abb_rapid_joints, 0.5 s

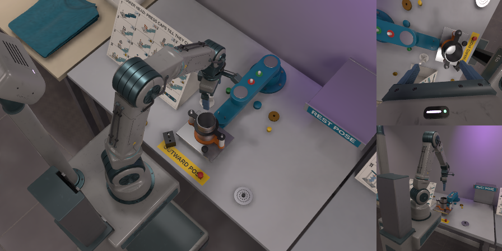R joints 24 11 25 120 -8 50 75, 456 -19 262, 1 -3 -100, -93 -36 0, 104. Torso joints 563. Base. Camera -160 -522 1555, 32 33 -89, 68 -73 -3
MoveAbsJ [24.5,10.6,25.2,120.3,-8.5,49.8,74.9], vmax, fine, tool0;
g_MoveTo 103.9;
Set_torso [563.2];
Set_base [0.0,0.0,0.0];

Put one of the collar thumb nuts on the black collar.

MoveAbsJ [21.3,17.5,27.3,113.9,-15.1,49.2,64.5], vmax, fine, tool0;
g_MoveTo 47.5;
Set_base [-0.2,0.0,0.0];
